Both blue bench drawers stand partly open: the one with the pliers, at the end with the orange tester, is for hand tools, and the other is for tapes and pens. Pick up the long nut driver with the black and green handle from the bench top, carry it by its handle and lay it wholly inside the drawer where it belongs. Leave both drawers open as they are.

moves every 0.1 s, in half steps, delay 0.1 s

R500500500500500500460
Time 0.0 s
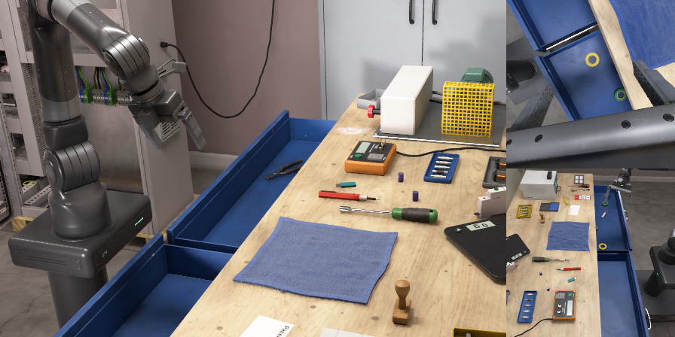C524 R453645611533592521583483446110e375577678

R513502503500500500460
R535506505502502501460
R563514509503510505500
R588520511502520510460
R605524515501528511462
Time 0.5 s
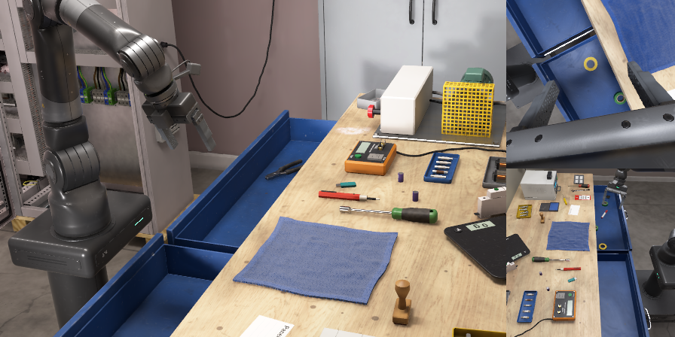C524 R464647613531593521579487440087e380578674

R609524513501534511500
R612526513499538510500
R612526513496538507500
R611526514496538505500
R610528511496538502500
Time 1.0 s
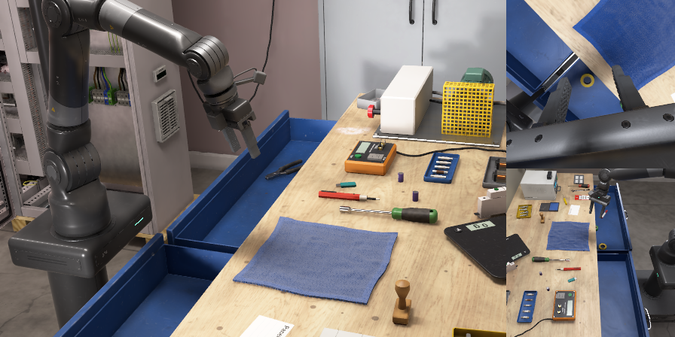C524 R493654616528596510557492418058e395581665

R610530511496540502500
R610530511496540499500
R610530511494540498500
R610530511495540496500
R610532511497538495500
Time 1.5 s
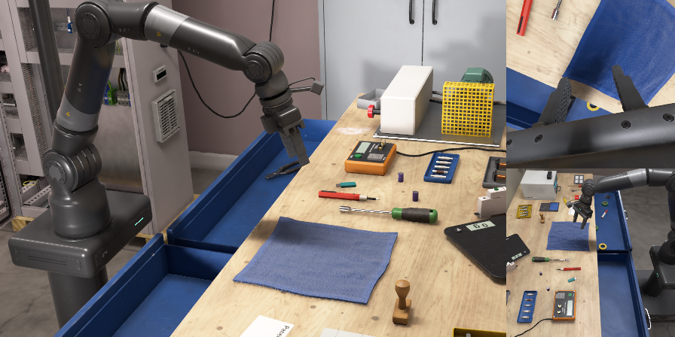C524 R521662619529596497525490404058e415589662

R608534512495538493500
R608536512496538492500
R608538512501538490500
R606542510505538491500e587564499
R605546515509538492500e588576501
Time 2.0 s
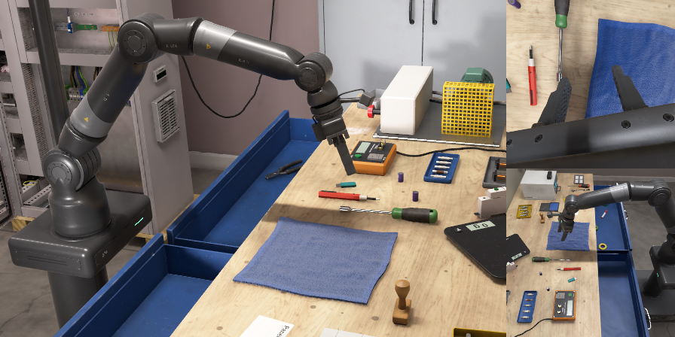C524 R549671623532594487491489401058e437602663

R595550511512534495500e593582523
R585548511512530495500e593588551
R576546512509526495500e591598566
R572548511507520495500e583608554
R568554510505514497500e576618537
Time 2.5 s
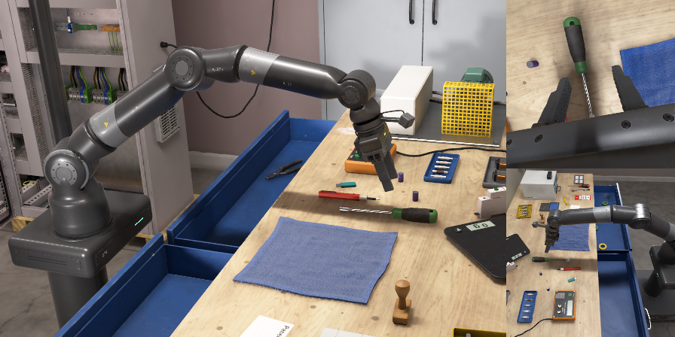C524 R571684626532594488466500406058e461627674

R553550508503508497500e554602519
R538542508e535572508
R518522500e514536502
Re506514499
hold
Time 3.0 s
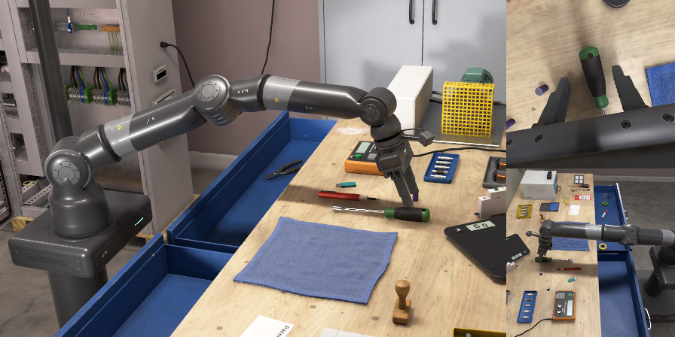C524 R580692627533594488463501407058e469644676

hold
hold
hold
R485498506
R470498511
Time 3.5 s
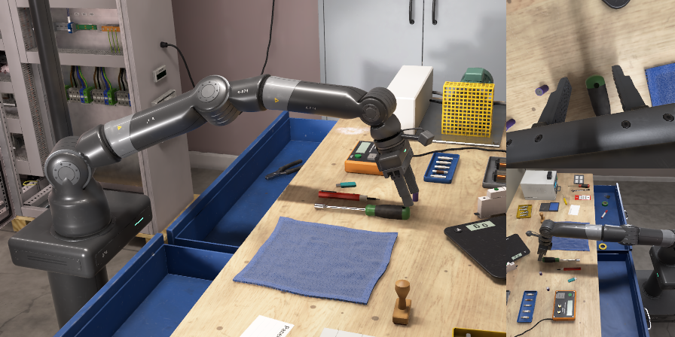C524 R579693627533594488462501407058e469642677

R455498520
R448504522502502501500
R455504520
R468506513500502503500
R484504507
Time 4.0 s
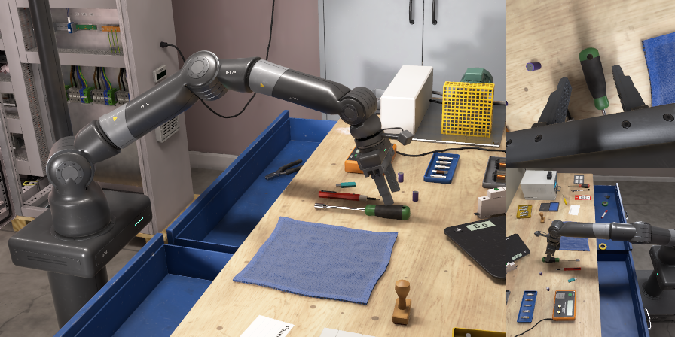C524 R568693632533594489462502408058e463630689

hold
hold
hold
R501516498500498500500
R503532497
R503542497
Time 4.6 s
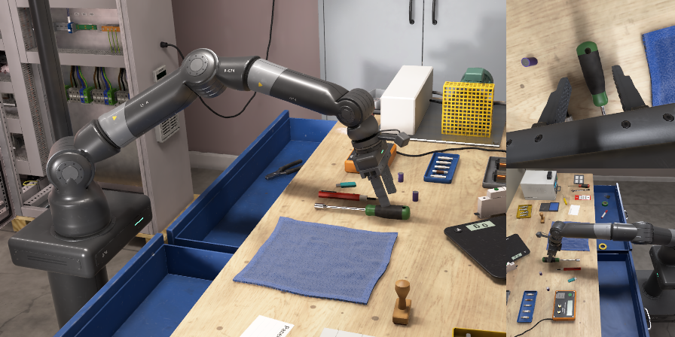C524 R568697632532594489462502407058e463631689

R503540497500500500460
R501532498500500500460
R500522500500500500460
R500510500
hold
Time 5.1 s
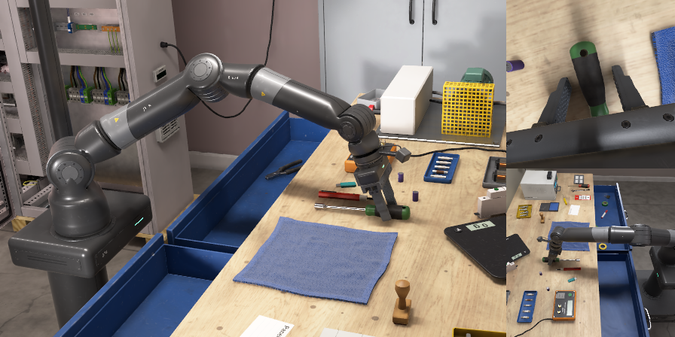C524 R568704632532594489462502407049e465633689

R500500500500500500460
R499500502500500500460
hold
R500500500
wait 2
R499478502
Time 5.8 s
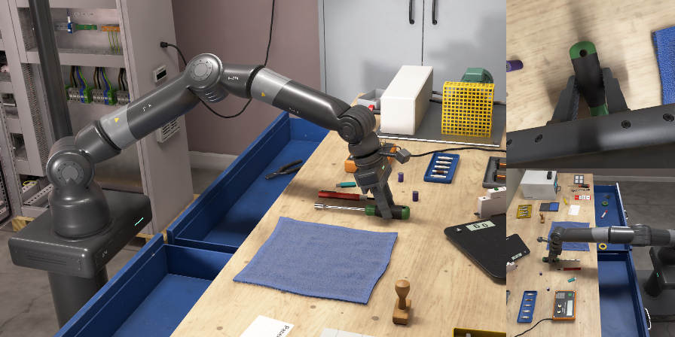C524 R568704632532594489462502407033e465633689

R496454505500498500500
R483424517498490499500e477462515
R472412531499482502500
R457414548499474502500
R447434557499466502500
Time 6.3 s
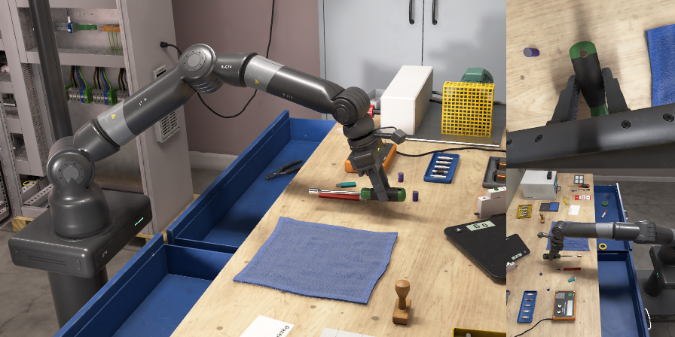C524 R564689636533594491471501404033e458622694

R438452568497462500500
R435466571496460502500
R433476574497460503500
R431482573497462503500
R430486574499462502500
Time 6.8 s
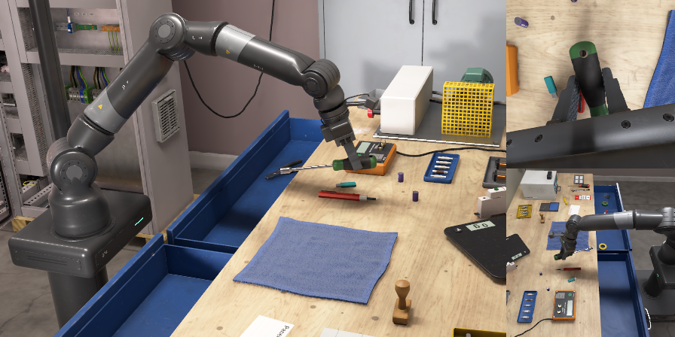C524 R548679654535594500505498400033e439603701

R432492576497460500500
R431498573497460500500
R432502576497462500500
R430504574497462500500
R430506574497460500500
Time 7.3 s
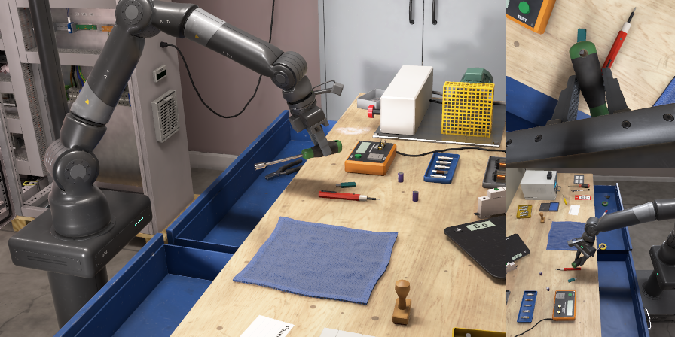C524 R530678673534594509539495408033e420590702

R430512574499460502500e439470496
R431516573497462500500
R431522573497462500500
R431524570498460499500
R434532570498460499500
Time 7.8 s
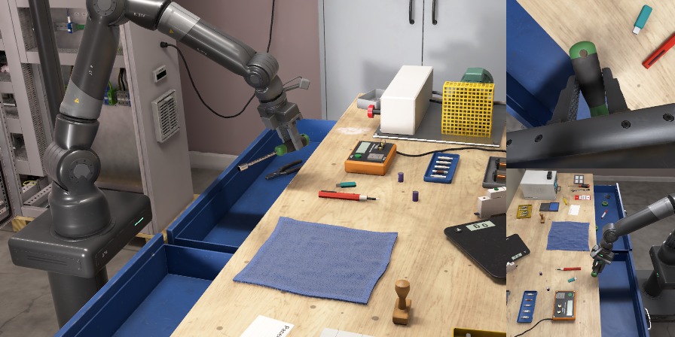C524 R512683692530594518568492427033e405583699

R435538568498462499500
R439548564497462500500
R443558556498462499500
R453574547500466500500
R466580534500476500500
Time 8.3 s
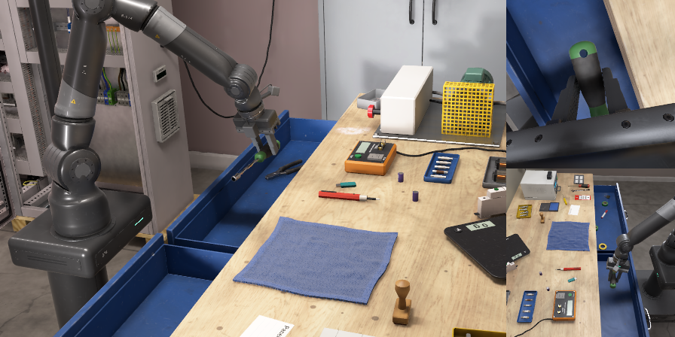C524 R496695708524593526589490455033e402582698

R482568519500486500500
R492548506
R498524499
R498508499
hold
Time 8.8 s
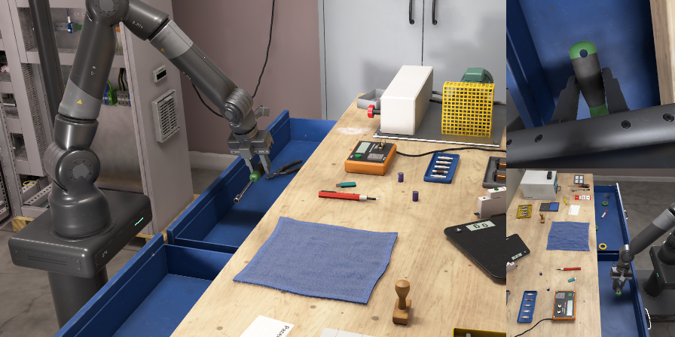C524 R493709712522593528592490463033e408585700

hold
R501520498e515508513
R501546498
R503578500
R501596498
